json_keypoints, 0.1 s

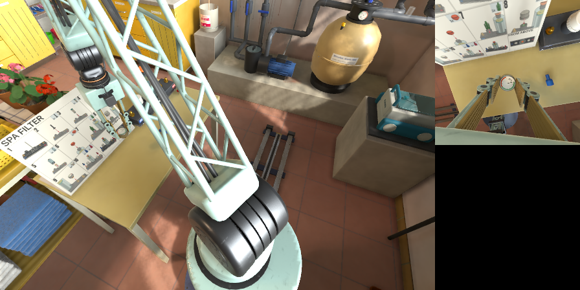R 634 -253 965, 0 2 -100, -34 -94 -2, 43. Base. Camera 10 140 1623, 25 -57 -78, -92 -40 0
{"arm": {"points": [633.9, -255.0, 1085.1, 645.1, -223.0, 965.7, 623.7, -282.7, 964.6]}, "base": [0.0, 0.0, 0.000]}

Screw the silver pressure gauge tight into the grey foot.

{"arm": {"points": [627.9, -316.0, 1111.1, 629.9, -289.0, 991.2, 625.4, -342.8, 991.1]}, "base": [0.0, 0.1, 0.000]}
